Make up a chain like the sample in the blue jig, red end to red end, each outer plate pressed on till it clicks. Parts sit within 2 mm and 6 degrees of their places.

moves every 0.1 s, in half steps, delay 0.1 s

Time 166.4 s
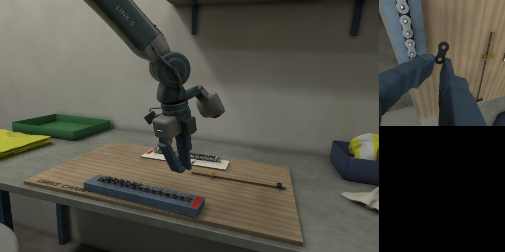C514 R499570405516597519559475577014e423450356

R432518480501462502500
R442526483500466500500
R455534486500474500500
R474532492
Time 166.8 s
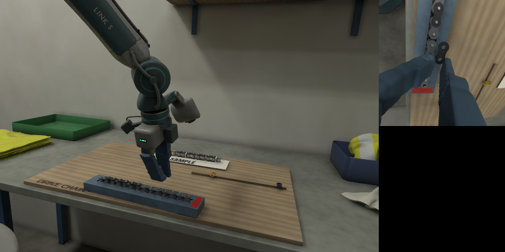C514 R487575401511597522538475589014e418448353

R488524495501496502500
R496512497
hold
hold
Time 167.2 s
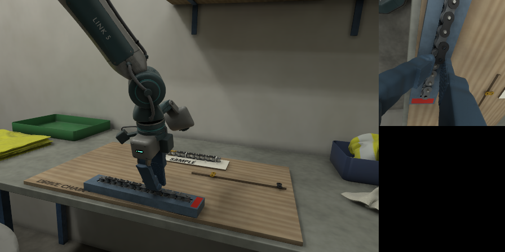C514 R485580401509597523535475590014e420448354

hold
R499502498502498499500
R500508500504498500500
R500510500
R499508498
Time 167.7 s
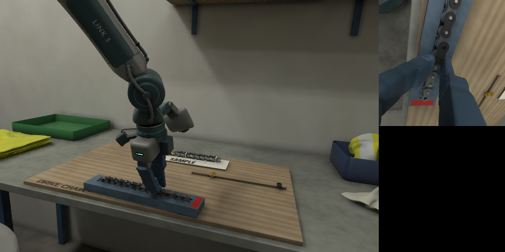C514 R485581401509596525534474590014e421449354

R497504499
R497502499500500500510
R497500499500500500507
hold
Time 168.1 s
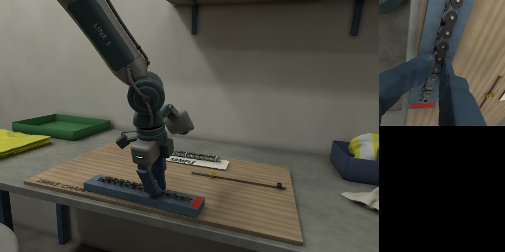C514 R485582401509596525534474590014e422449355

hold
hold
R497494499
R499490498
R499490498
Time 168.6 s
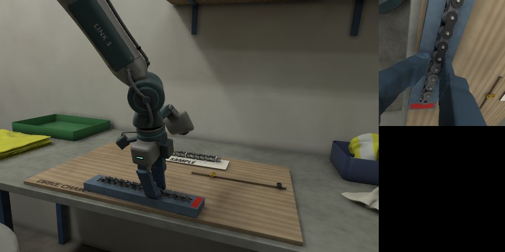C514 R485582401509596525534474590021e422449355

hold
hold
R497488499499500498500
R497480499497502495500
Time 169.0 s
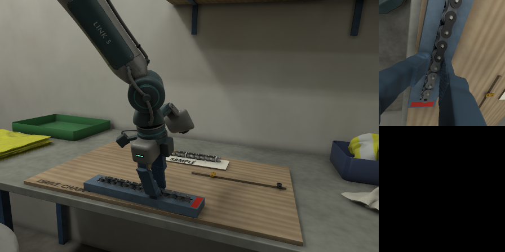C514 R485581401509596525534474590021e421449354

R494476496493504486500
R491478491489506474500
R488484490487508471500
R485492490487508471500
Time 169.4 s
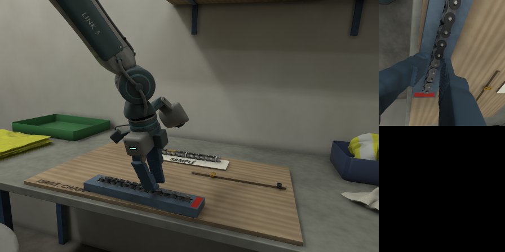C514 R484577400521596519534475591021e415447353

R487502493490506478500
R491508496497502486500
R495512496
R498512497
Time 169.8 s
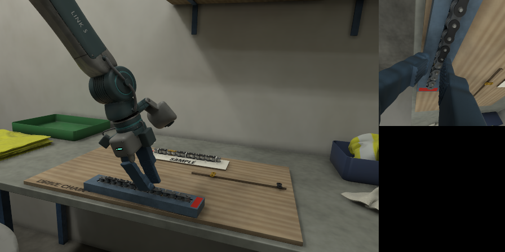C514 R482578399534593513533475591021e410446353

R498510497
R496510498
R498512497
R498516497
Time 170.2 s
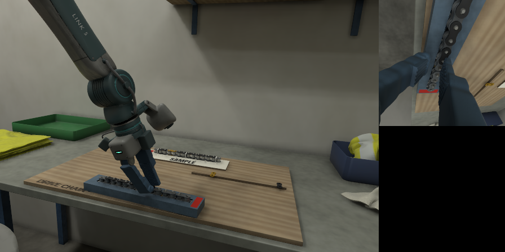C514 R482580399534593514533474591021e411446353

hold
hold
hold
hold
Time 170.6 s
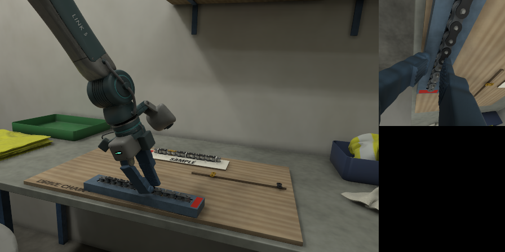C514 R482580399535593514533474591021e411446354

hold
hold
R499502498
R500488500497500502504
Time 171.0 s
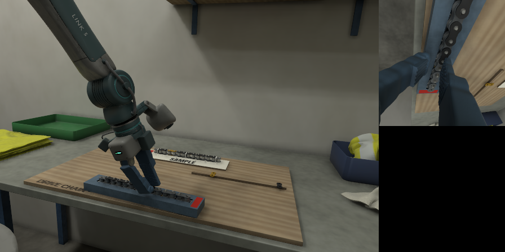C514 R482580399535593514533474591021e411446354

R509470511498490501500
R520456521499478503500
R526460529501468506500
R529472535502462508500
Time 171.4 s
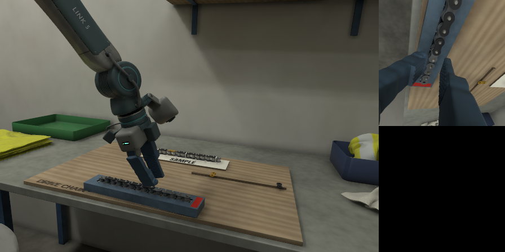C514 R485574402532594516525476594025e410446352

R531480537502460506500
R531482536502460506500
R530486535502460506500
R532490537501460506500
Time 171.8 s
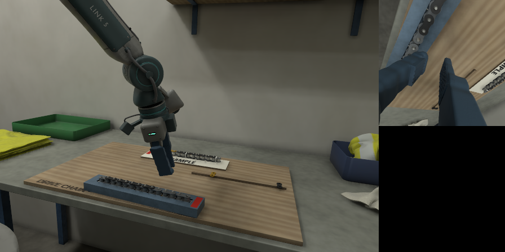C514 R491571410521595524500476597025e415447354

R531492537501462506500
R530494537500462506500
R529494534500462506500
R531496535498462506500
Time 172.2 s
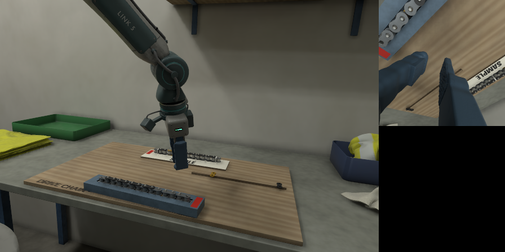C514 R498570417510595528475475593025e424450358

R531498535497462506500
R531500536497462505500
R531500536499462504500
R530500535499462504500
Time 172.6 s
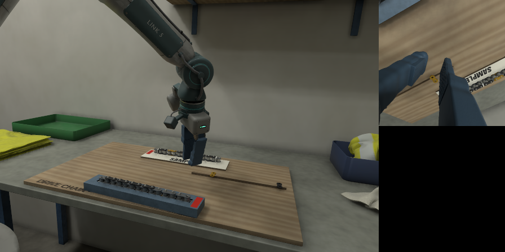C514 R505570425498596527452476584025e434456364

R530502536498462505500
R531504535495462504500
R531506536495462504500
R531508535495462504500
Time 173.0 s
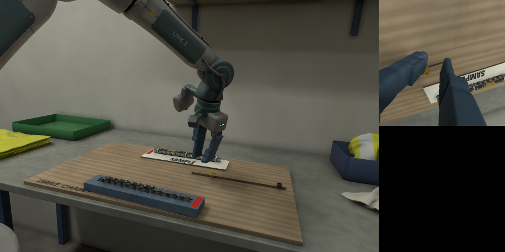C514 R511571432488597523431476569025e444465371

R531510534496462505500
R532514536497462503500
R532520536496462501500
R530526535496462501500
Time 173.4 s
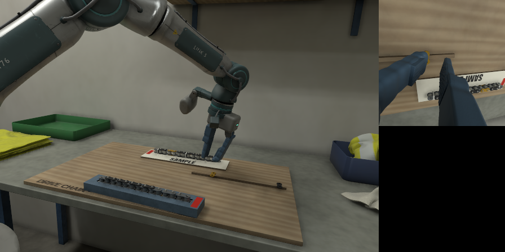C514 R519574440480597514414476546025e456480382

R525534529496468501500
R519540521497476502500
R509536513498486501500
R503526505
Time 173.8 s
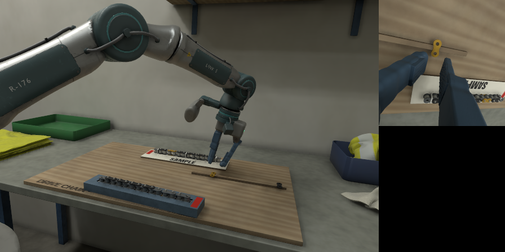C514 R523582445476597508408475531025e461491387

R497510499
hold
R499498498
hold
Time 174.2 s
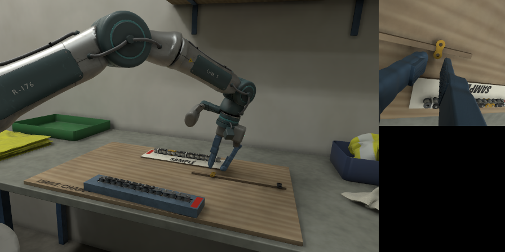C514 R523584446477597508408475530025e463493388

hold
R496504500500500500494
R492510501500498500500
R492518501
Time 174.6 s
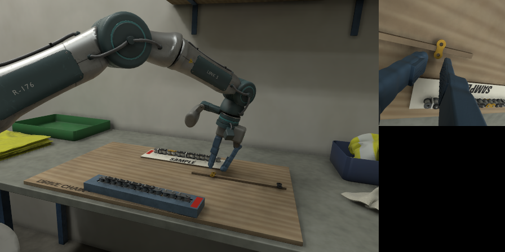C514 R523585446477597508408475530025e463494389

R496518500
R497518497
R497514497
R497508499
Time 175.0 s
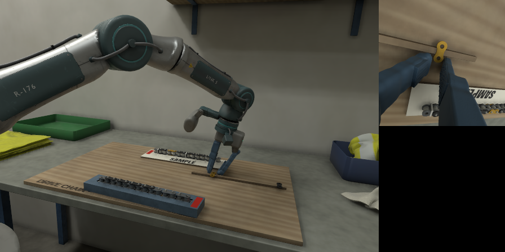C514 R522589446476597507408475529019e463495389

R499504498
hold
hold
R499500498500500500493
hold
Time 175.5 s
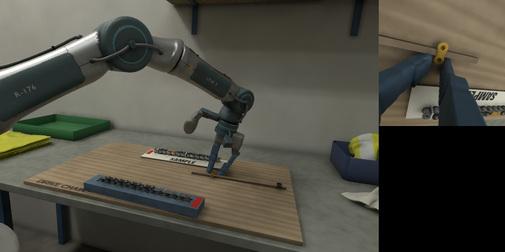C514 R522590446476597507408475529019e463496390

hold
hold
R497498499499500498496
hold
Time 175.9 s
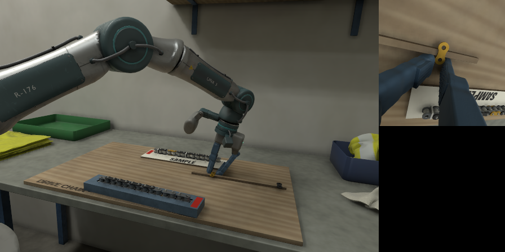C514 R522590446476597508408475529014e464496390

hold
hold
R497486497
R496470495500502500500
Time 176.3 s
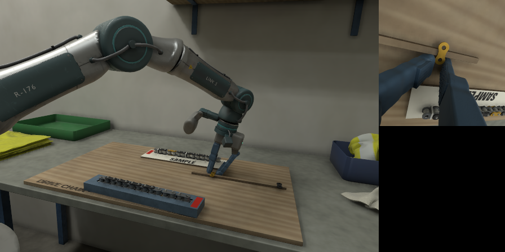C514 R522590446477597507407476529014e463495390

R493446488500510500500
R485434476500520500500
R478436466500530500500
R473450460500536500500
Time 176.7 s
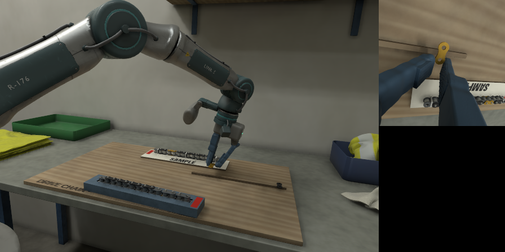C514 R521580443478597509410476537014e461489387

R473464458501540502500
R473472456501540502500
R473478455500540500500
R472480458500540500500
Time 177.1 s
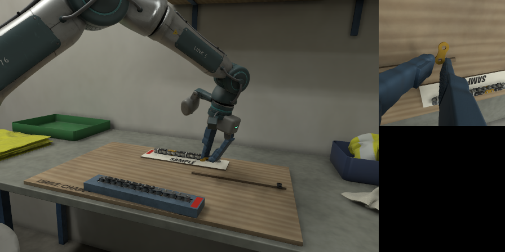C514 R516574435481597516424475560014e454476379

R472484457500540500500
R475486455500540500500
R473488456500540500500
R472490457500540500500
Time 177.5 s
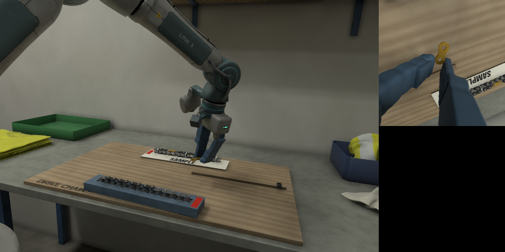C514 R511571426486597520445475579014e447466371

R473492457500540500500
R473494456500540500500
R473496457500540500500
R473498455500540500500
